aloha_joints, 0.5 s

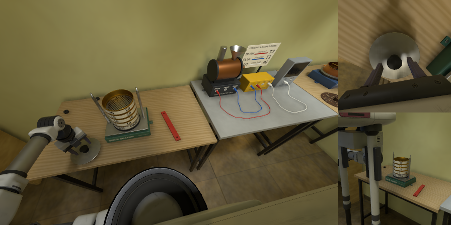R joints -93 85 99 93 96 80 134, 614 388 48, 1 0 -100, 71 -70 1, 66. Torso joints 687. Base. Camera 245 -16 675, 63 -13 -77, -20 -98 0
[-1.623, 1.483, 1.733, 1.629, 1.672, 1.404, 2.332, 0.60, 0.687, 0.000, 0.000, 0.000]

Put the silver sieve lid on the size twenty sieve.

[-1.622, 1.461, 1.761, 1.620, 1.695, 1.379, 2.333, 0.60, 0.687, 0.000, 0.000, 0.000]
